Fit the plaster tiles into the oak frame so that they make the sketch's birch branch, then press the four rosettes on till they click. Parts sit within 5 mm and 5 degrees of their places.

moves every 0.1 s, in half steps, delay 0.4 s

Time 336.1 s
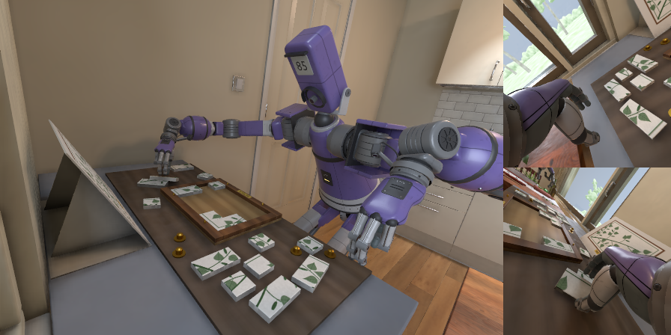C517 R422582471502595468506468405052t515513625i523581625m506580625r490540566e479544546 L557559338500600500576500566056t515489624i524418626m506417625r490460566e647529370

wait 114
R500500500499500502500
hold
hold
hold
hold
hold
hold
hold
hold
hold
hold
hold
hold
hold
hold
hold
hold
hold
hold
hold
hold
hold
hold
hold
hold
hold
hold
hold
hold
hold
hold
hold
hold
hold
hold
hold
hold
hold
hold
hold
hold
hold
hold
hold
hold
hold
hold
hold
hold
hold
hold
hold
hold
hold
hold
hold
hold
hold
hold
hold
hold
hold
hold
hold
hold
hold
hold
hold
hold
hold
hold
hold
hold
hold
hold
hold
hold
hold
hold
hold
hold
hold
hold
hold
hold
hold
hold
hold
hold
R500500500501500498500
hold
hold
hold
hold
hold
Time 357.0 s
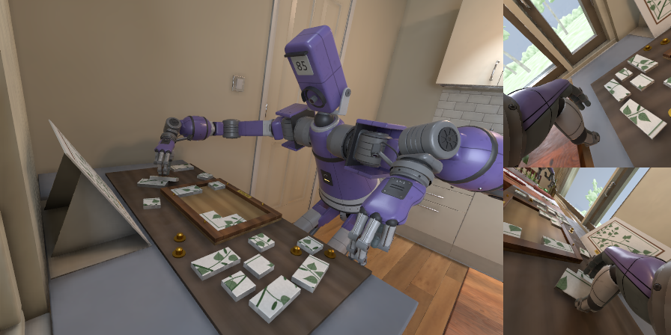C517 R422582471502595468506468405052t515513625i523581625m506580625r490540566e479544546 L557559338500600500576500566056t515489624i524418626m506417625r490460566e648529370

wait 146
R500500500499500502500
hold
hold
hold
hold
hold
hold
hold
hold
hold
hold
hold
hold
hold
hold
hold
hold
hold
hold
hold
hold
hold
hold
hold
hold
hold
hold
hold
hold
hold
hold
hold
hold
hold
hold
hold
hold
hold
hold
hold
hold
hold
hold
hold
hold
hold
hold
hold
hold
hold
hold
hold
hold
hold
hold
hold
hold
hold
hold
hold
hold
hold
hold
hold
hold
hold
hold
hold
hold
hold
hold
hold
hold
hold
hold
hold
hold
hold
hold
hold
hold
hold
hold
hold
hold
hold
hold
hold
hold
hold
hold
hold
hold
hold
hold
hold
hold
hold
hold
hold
R500500500501500498500
hold
hold
hold
hold
hold
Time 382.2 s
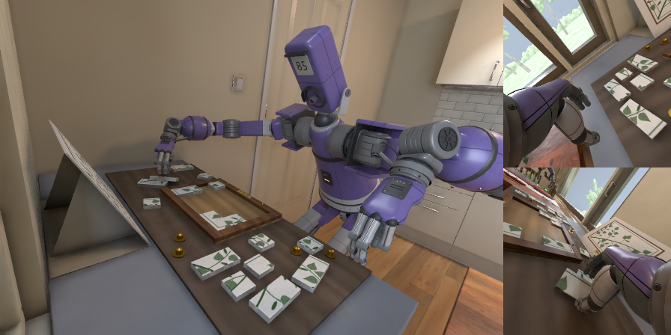C517 R422582471502595468506468405052t515513625i523581625m506580625r490540566e479544546 L557559338500600500576500566056t515489624i524418626m506417625r490460566e648529370

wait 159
R500500500499500502500
hold
hold
hold
hold
hold
hold
hold
hold
hold
hold
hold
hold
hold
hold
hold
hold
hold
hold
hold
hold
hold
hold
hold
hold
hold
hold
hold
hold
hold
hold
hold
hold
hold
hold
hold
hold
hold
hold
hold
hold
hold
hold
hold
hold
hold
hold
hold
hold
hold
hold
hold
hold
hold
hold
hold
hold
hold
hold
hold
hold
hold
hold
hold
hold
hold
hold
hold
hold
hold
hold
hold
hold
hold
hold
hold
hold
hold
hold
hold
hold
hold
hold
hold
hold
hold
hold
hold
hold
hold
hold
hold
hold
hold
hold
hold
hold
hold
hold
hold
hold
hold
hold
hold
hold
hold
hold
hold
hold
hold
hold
R500500500501500498500
hold
hold
hold
hold
hold
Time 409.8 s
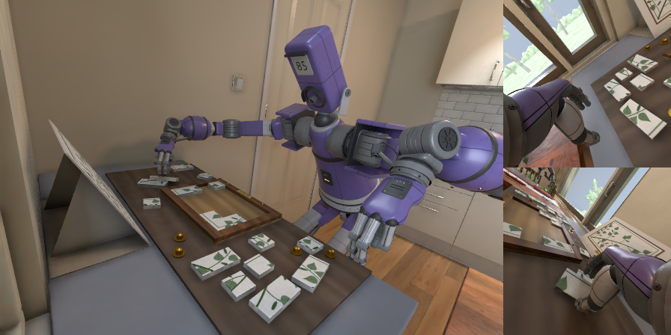C517 R422582471502595468506468405052t515513625i523581625m506580625r490540566e479544546 L557559338500600500576500566056t515489624i524418626m506417625r490460566e648529370

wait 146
R500500500497500501500
hold
R500500500500500500500
R500500500
hold
hold
hold
hold
